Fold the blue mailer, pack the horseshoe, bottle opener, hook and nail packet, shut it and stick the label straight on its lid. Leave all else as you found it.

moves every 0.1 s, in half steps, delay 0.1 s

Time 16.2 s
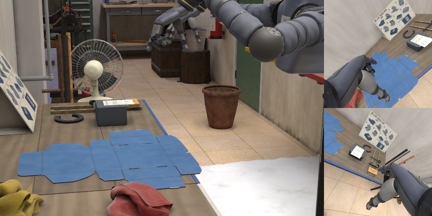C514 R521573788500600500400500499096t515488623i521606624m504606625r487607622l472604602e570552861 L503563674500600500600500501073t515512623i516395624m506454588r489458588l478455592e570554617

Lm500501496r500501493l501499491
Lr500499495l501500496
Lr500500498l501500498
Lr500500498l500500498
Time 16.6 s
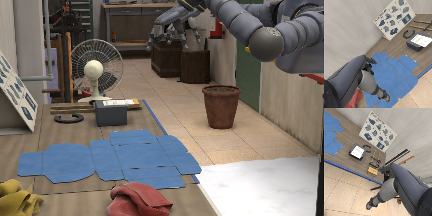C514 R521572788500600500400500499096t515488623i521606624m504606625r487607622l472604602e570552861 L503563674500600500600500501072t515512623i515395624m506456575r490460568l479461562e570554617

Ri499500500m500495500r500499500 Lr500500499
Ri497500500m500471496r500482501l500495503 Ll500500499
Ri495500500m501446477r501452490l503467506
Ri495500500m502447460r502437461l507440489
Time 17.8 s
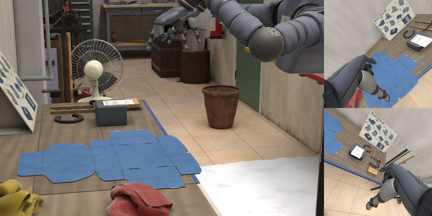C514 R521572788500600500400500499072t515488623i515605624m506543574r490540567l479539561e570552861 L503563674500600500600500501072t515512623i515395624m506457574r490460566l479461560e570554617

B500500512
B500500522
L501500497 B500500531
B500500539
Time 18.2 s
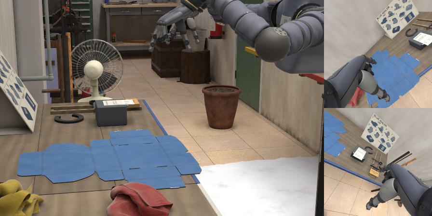C514 R518573784500600500400500494072t515488623i515605624m506543574r490540566l479539560e566552859 L506563668500600500600500506072t515512623i515395624m506457574r490460566l479461560e574554615

R501498497 L502500496 B500500548
B500500555
R501500497 B500500562
R501500497 B500500567
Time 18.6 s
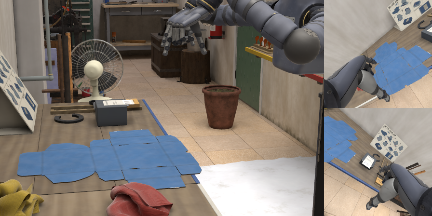C514 R513572765500600500402500480072t515488623i515605624m506543574r490540566l479539560e551552848 L518563649500600500598500520072t515512623i515395624m506457574r490460566l479461560e592554608

L502500499 B500500572
B500500576
B500500580
B500500582
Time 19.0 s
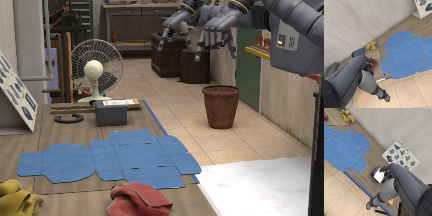C514 R510572737500600500409500459072t515488623i515605624m506543574r490540566l479539560e529552827 L540564625500600500591500541072t515512623i515395624m506457574r490460566l479461560e620554601

B500500583
B500500583
B500500582
B500500580
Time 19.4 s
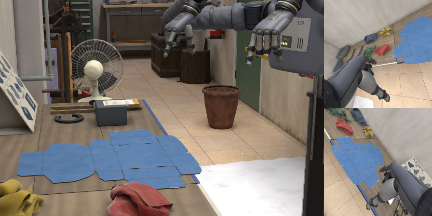C514 R515572706500600500422500438072t515488623i515605624m506543574r490540566l479539560e511552798 L571564605500600500578500562072t515512623i515395624m506457574r490460566l479461560e655554601

B500500576
B500500572
B500500567
B500500561
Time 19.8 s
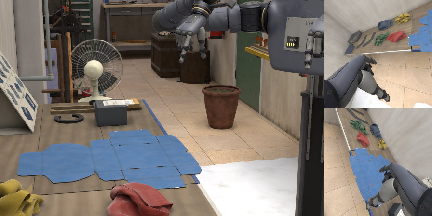C514 R525572679500600500438500422072t515488623i515605624m506543574r490540566l479539560e501552767 L603564593500600500562500578072t515512623i515395624m506457574r490460566l479461560e686554608

B500500554
B500500546
B500500538
B500500530
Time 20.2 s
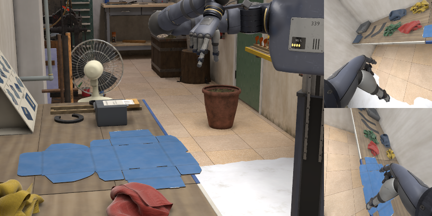C514 R535572664500600500449500414072t515488623i515605624m506543574r490540566l479539560e498552744 L624564590500600500551500586072t515512623i515395624m506457574r490460566l479461560e707554618

R497500502 L496498501 B500500521
B500500511
B502500503
L498500501 B510500500
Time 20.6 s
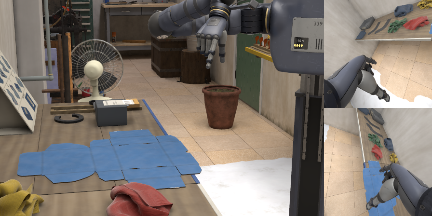C514 R540572657500600500455500411072t515488623i515605624m506543574r490540566l479539560e498552735 L633563589500600500545500589072t515512623i515395624m506457574r490460566l479461560e714554623

R498500501 B522500499
B535500499
B546500499
B554500498
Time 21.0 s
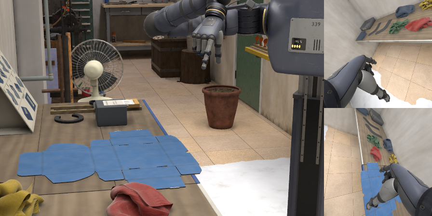C514 R535572649500600500455500411072t515488623i515605624m506543574r490540566l479539560e494552728 L628563580500600500545500589072t515512623i515395624m506457574r490460566l479461560e710554615

B560500498
B564500498
B566500499
B564500499
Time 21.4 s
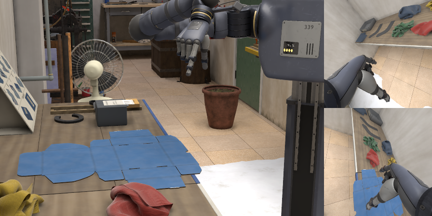C514 R522572625500600500455500411072t515488623i515605624m506543574r490540566l479539560e483552706 L616563557500600500545500589072t515512623i515395624m506457574r490460566l479461560e698554592

B560500499
B553500498
B544500498
B534500499
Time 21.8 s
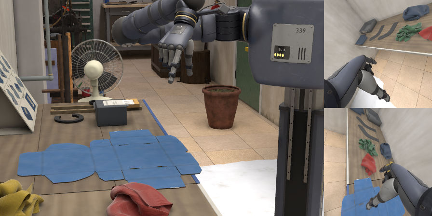C514 R510573603500600500454500411072t515488623i515605624m506543574r490540566l479539560e471552683 L604564534500600500546500589072t515512623i515395624m506457574r490460566l479461560e686554569

B522500500
B510500500
B502500495
B499500486
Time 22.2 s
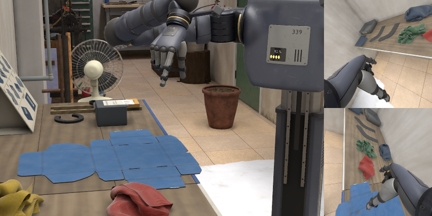C514 R506573596500600500454501411072t515488623i515605624m506543574r490540566l479539560e466552674 L599564526500600500546499589072t515512623i515395624m506457574r490460566l479461560e681554560

B499500474
L494500499 B500500464
R494502499 B500500454
L496500501 B500500445
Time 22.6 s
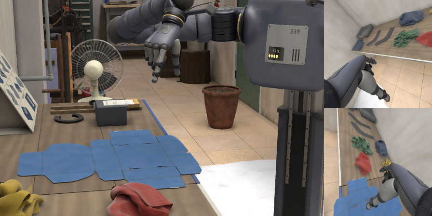C514 R501572605500600500447500415072t515488623i515605624m506543574r490540566l479539560e467552684 L587563528500600500553500585072t515512623i515395624m506457574r490460566l479461560e673554555

R501500504 B500500437
L501498504 B500500430
R499500503 L498500501 B500500425
B500500422
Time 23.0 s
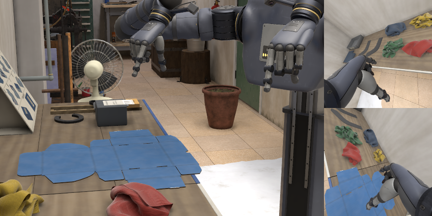C514 R490572624500600500434500425072t515488623i515605624m506543574r490540566l479539560e470552710 L563563534500600500566500575072t515512623i515395624m506457574r490460566l479461560e650554545

B500500420
B500500420
L501498502 B500500421
B500500423
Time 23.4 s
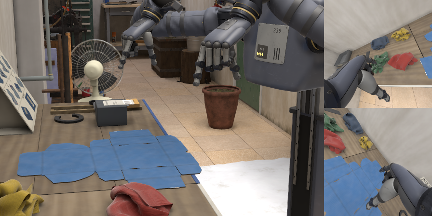C514 R480572657500600500416500445072t515488623i515605624m506543574r490540566l479539560e482552741 L526564550500600500584500555072t515512623i515395624m506457574r490460566l479461560e617554538

B500500427
B500500434
B500500441
L503500498 B500500449
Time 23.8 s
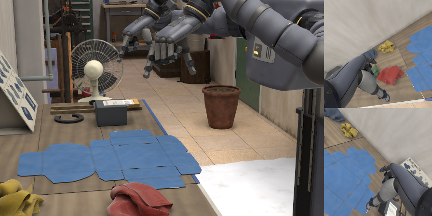C514 R479573683500600500407500464072t515488623i515605624m506543574r490540566l479539560e499552766 L502563570500600500593500536072t515512623i515395624m506457574r490460566l479461560e587554539

B500500458
R501500497 B500500469
B500500480
L502500496 B500500491
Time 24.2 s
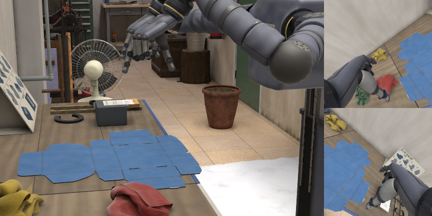C514 R481573698500600500403500475072t515488623i515605624m506543574r490540566l479539560e512552779 L490563583500600500597500525072t515512623i515395624m506457574r490460566l479461560e569554543

R499498496
hold
hold
R501500502
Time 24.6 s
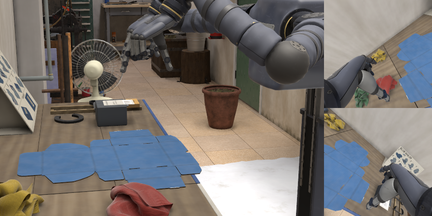C514 R481572698500600500403500476072t515488623i515605624m506543574r490540566l479539560e513552780 L490563583500600500597500524072t515512623i515395624m506457574r490460566l479461560e568554543

hold
hold
hold
hold
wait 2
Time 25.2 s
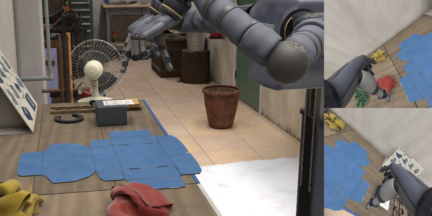C514 R481572699500600500403500476072t515488623i515605624m506543574r490540566l479539560e513552780 L490563583500600500597500524072t515512623i515395624m506457574r490460566l479461560e568554543

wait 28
R508520490499498503500t500502501i500494502 L498514511500508500500t500498501i500506502
R518544476497496507500t500510501i500484500 L492530524500518500500t500490502i500510502
R526568464495494510500t500512501i500484498 L489548538500528500500t500488501
R530582454494492513500t500513501i500488495 L487558546500536500500t500488501i500505500
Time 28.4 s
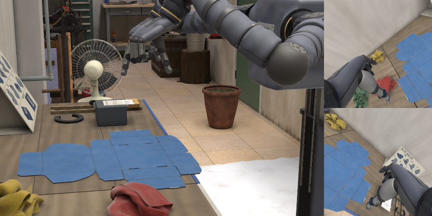C514 R482575697499600500403499475069t515489623i515602625m506543574r490540566l479539560e513554780 L489565585500600500598500520070t515511623i515397625m506457574r490460566l479461560e568556543

R533590452494490513500i501489484 L485562550500538500500t500493500i500503500
R533590452494490513500i500495492 L485562550500538500500t500499500i500504500
R533590452493490514500t500501497i500497492 L485562550500538500500t500484500i501524500m500500498r500499498l500499498
R533592452493490514500t500505493i500498495e502562475 L485562550500538500500t500500499i500501500m500499500r500499500l500499500
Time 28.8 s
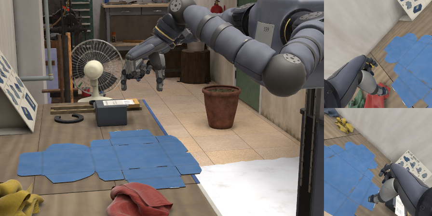C514 R489595686488599495406487469043t515504625i516580613m506543574r490540566l479539560e512565776 L486579596500600499600500491052t515498625i515407626m506457574r490460566l479461560e566562545

R536590453493492514500t500510486e504562469 L485562550502538499500t501481499i501517499m500500499r500500499l500500499
R534588454494492513500t501513490i500497500 L485562550502538499500t500508498i499488499m500500501r500500501l500500501
R538584456493490514500t501518498i502487496m500500498r500500498l500500498 L484562549500536500500
R541578461492488517500t500499499i500500499m500501500r500500501l501500500 L485562550500536500500
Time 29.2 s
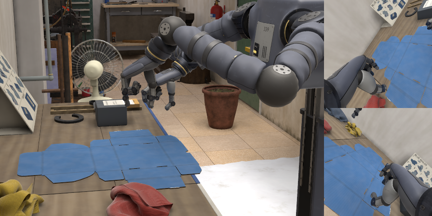C514 R496615675479597489410477463032t516513614i516578609m506543574r490540566l479539560e513579770 L483593607501600500593499463033t516486625i516421626m506456573r490460565l478461559e563569549

R547566469492488517500t499500495i500500499m500500501r500500501 L485562550500538500500
R551556479492490517500t500494493i499508502m500500501l500500501e526546488 L485560550500538500500t500502500
R554548484492490520500 L485560550500538500500
R556540487492488520500t500498497i500503500 L485562550500536500500
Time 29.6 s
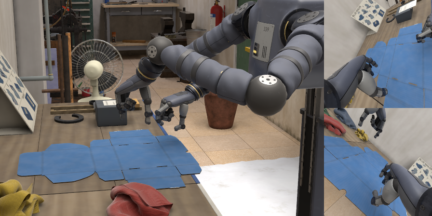C514 R505629668469593482417464458028t516517610i516576608m506544574r490540566l479539560e518592766 L480606618501600499579498439051t515498624i515408625m506456574r490460566l478460560e558575554

R548532490493488514500t500499499 L487564546501534502500
R536524493495492510500 L489564541501530502500
R518514495497496507500 L491570527500522500500
R506504498 L494574516500514500500e496524519
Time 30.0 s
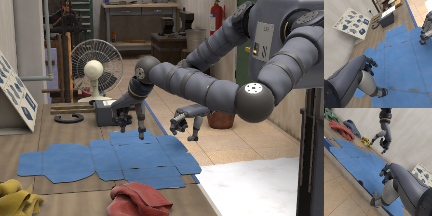C514 R515636666460588475425453454031t516515608i516579608m506544574r490540566l478539560e524599765 L477620627501600499561498421051t515498624i515408625m506456574r490460566l478460560e553582562

L499566506
L501548502
L500526500
L500508500
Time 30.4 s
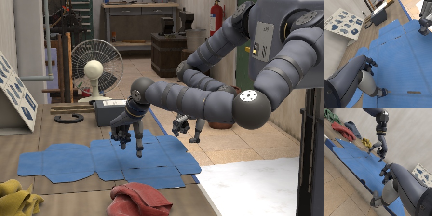C514 R516637665459588474426452453031t516515608i516579608m506544574r490540566l478539560e525600765 L476633630501600499556498417051t515498624i515408625m506456574r490460566l478460560e553586565

hold
hold
R500510500 L500506500
R500522500 L500514500
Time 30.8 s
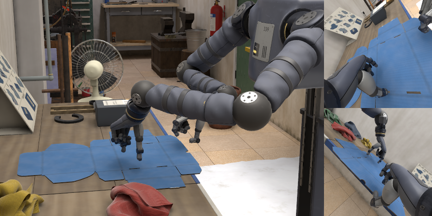C514 R516637665459588474426452453031t516515608i516579608m506544574r490540566l478539560e524600765 L476635630501600499556498417051t515498624i515408625m506456574r490460566l478460560e553587565

R499534498e502506496 L502524499
R499538498e503508493 L502528499
R501534497e504508495 L500530500
R502526499 L500528500
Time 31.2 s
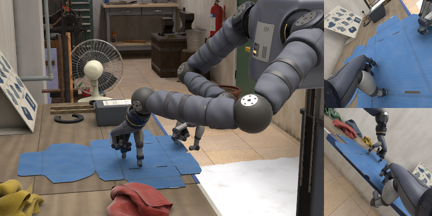C514 R515644665459588474426452453031t516515608i516579608m506544574r490540566l478539560e525601764 L476640629501600499556498417051t515498624i515408625m506456574r490460566l478460560e554589566

R500514500 L502530499i500499500
L502534496
L501536497i500498500
L502536496i500497500
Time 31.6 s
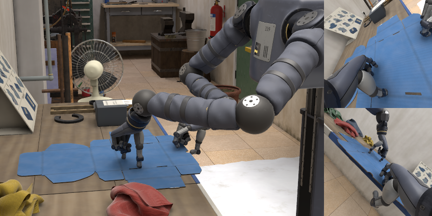C514 R516647665459587474426451453031t516515608i516579608m506544574r490540566l478539560e526602764 L476640630499600500556501417051t515500624i515410625m506456574r490460566l478460560e554590566

Li500496500
hold
Lt499498501i500495500
hold
R492502498 Li500494500
R489504498 Lt499498501
Li500493499
Lt499498500
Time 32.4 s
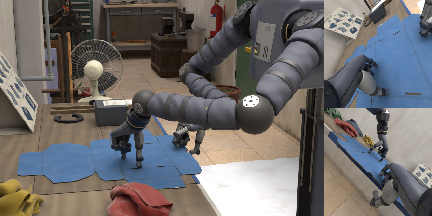C514 R516647665459587474426451453031t516515608i516579608m506544574r490540566l478539560e526602764 L476640630499600500556501417051t515499625i515410626m506456574r490460566l478460560e554590566

Lt500490500i501507500m500500499r500500499l501500499
Lt501476499i502522499m500500497r500500497l501500497
R492500498 Lt501470498i502527498
R481500496 Lt501478500i501519500m500500497r500500497
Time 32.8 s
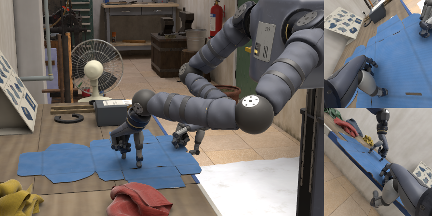C514 R515647665459587474426451453031t516515608i516579608m506544574r490540566l478539560e526602764 L476640630499600500556500417048t515497625i515412625m506456572r490460564l479460558e554590566

R470500494 Lt500488500i500509500m500500497r500500497l501500498
R460494490 Lt500497500i500499501m500500497l501500498
R460486490501500497500 Lt500501500i500496501m500500497r500500497l500500498
R470468494502500496500e476476496 Lt500504500i500494500m500500497r500500497l500500498
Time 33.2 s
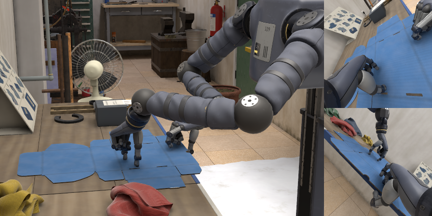C514 R510646664459587474426451453031t516515608i516579608m506544574r490540566l478539560e524600764 L476640630499600500556500417034t515488625i515421626m506456569r490460561l479460556e553590567

R480452494505500492500 Lt500505500i500492500r500499498
R477446494506500491500 Lt500506500i500491500l500499499
R467446490506500491500t499501499 Lt500507500i500490500m500500501r500499501l500499501
R459450489506500491500 Lt500508500m500500503r500500502l500500502
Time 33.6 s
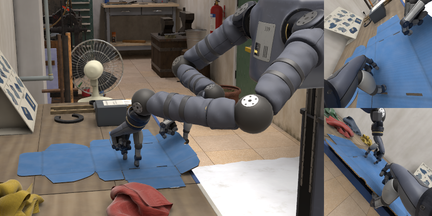C514 R505636663463590477424457452033t517513609i516579608m506544574r490540566l478539560e519595764 L476640630499600500556500417034t515488625i515421625m506456566r490459559l479460554e554590567

R451456487506500491500t499503498e467462490 Lr500500503
R444468484506500491500t499503498e467462490 Lt500509500i500489500m500500503l500501502
R440480485505500490500t498504498e471466488 Lm500500502r500500502
R437496484507500488500e474470486 Lm500500502l501500502
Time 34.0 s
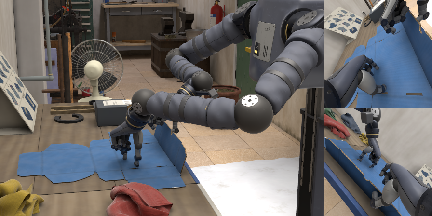C514 R496629661469593481421464450033t517513608i516579608m506544574r490540566l478539560e513588762 L476640630499600500556500417034t515488625i515420625m506456570r490459562l478460556e554589567

R434508483510500486500 Lm500500502r500500502
R437520484511500483500t498503498
R442530485511500483500
R458534491507500488500
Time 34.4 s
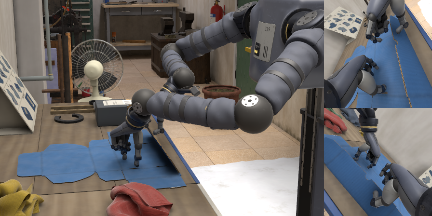C514 R486630659478596486418474449031t516515607i516579608m506544574r490540566l478539560e508583759 L476640630499600500556500417035t516487624i515419625m506457572r491459564l479460558e554590567

R472534494503502493500
R482538498502502496500
R482544498503500498500 Lt500510500
R483542499t500499500
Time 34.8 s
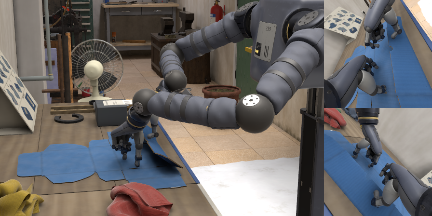C514 R482634658484598489417480448029t515518606i516579608m506544574r490540566l478539560e507583756 L476640630499600499557500418038t514489624i514416625m506456572r491459564l479460558e554590567

R488528500t500498501e503506501 Lm500500501
R501500504496502505500t501497501e504500509
R520474508493502512500t501496502e509502521
R549466513488500518500e520514527
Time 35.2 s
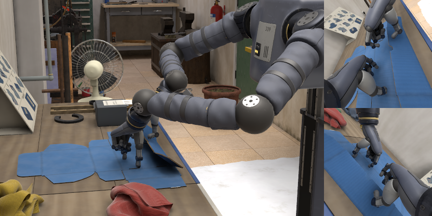C514 R483633658482598489417478448030t515517607i516579608m506544574r490540566l478539560e507582756 L476640630499600500556500417043t516494624i515416625m506457573r491459564l479460558e554590567

R570472519485500522500t501498501e528526532
R572486527488498518500e531524532
R561496539494494509500
R542498568503484498500t500501500
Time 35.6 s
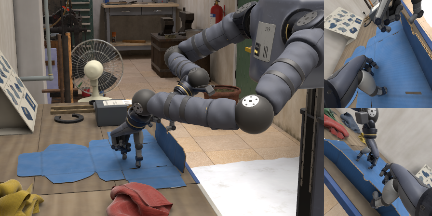C514 R497627662469593480422463450032t516514608i516579608m506544574r490540566l478539560e512586762 L476640630499600500556500417043t516494624i515416625m506457573r491459564l479460558e554590567

R525496596510476489500
R516492609511470483500
R517492611510470482500
R521498608503474483500
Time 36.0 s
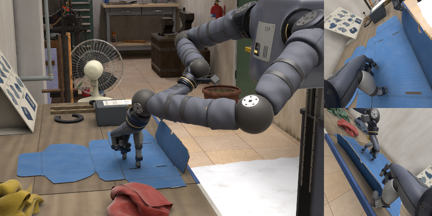C514 R504626680478596481428471437031t516515608i516579608m506544574r490540566l478539560e522574784 L476640630499600500556500417043t516494624i515416625m506457573r491459564l479460558e554590566

R524506602497480485500
R520510585495488492500
R513512561496494498500
R505510530
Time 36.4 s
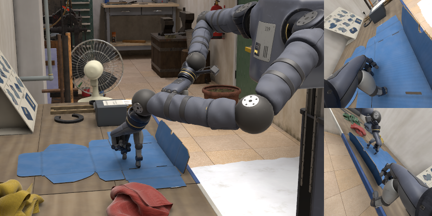C514 R511626703489597478436476427031t516515608i516579608m506544574r490540566l478539560e544556803 L476640630499600500556500417043t516494624i515416625m506457573r491459564l479460558e554590567

hold
hold
hold
R494502499
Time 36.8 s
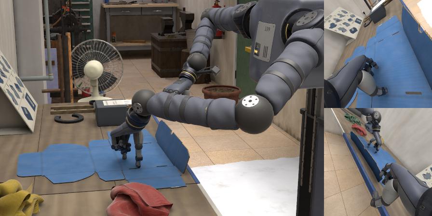C514 R511627705489597478437476426031t516515608i516579608m506544574r490540566l478539560e549553805 L476640630499600500556500417043t516494624i515416625m506457573r491459564l479460558e554590567

hold
R496512498498506501500
R497526495498512504500
R498542494498520508500
R498554494498528511500
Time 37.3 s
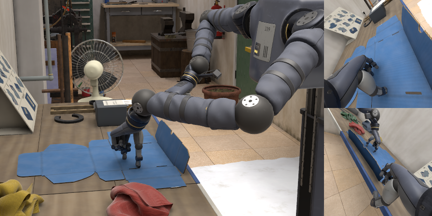C514 R511630705485596477433474430031t516515608i516579608m506544574r490540566l478539560e548555804 L476640630499600500556500417043t516494624i515416625m506457573r491459564l479460558e554590567

R499560491495532515500e461562473
R498560489495532515500e464572466
R487550484494528513500e470572465
R475542483497524509500
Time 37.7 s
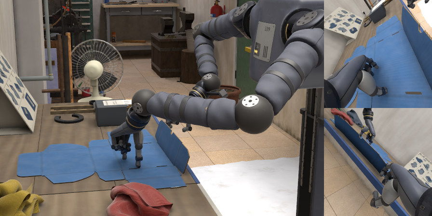C514 R511641704472594479424465446031t516515608i516579608m506544574r490540566l478539560e541567799 L476640630499600500556500417043t516494624i515416625m506457573r491459564l479460558e554590566

R462528482499520506500
R456512481500516500500
R455496482502514496500
R453482483505514492500
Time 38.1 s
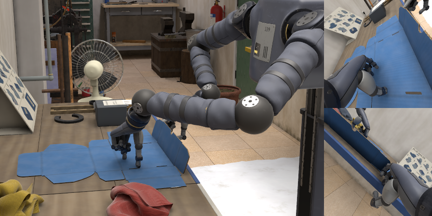C514 R504646700465592482417461460031t516515608i516579608m506544574r490540566l478539560e535578793 L476640630499600500556500417043t516494624i515416625m506457573r491459564l479460558e554590566

R462470479505514490500
R475462473505514492500i499500500
R485460469503514493500e465508468
R489460469503514493500e463510462
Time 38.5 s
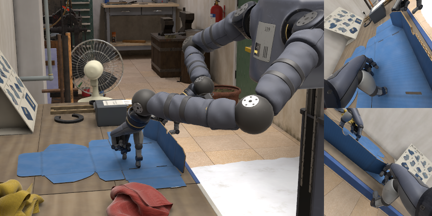C514 R498639696469594489411467468031t516515608i516578608m506544574r490540566l478539560e530579788 L476640630499600500556501417043t516494624i515416625m506457573r491459564l479460558e554590566

R489466462502520496500e460526447
R488478453502528496500e455544424
R488488448501528497500
R488492446502520499500
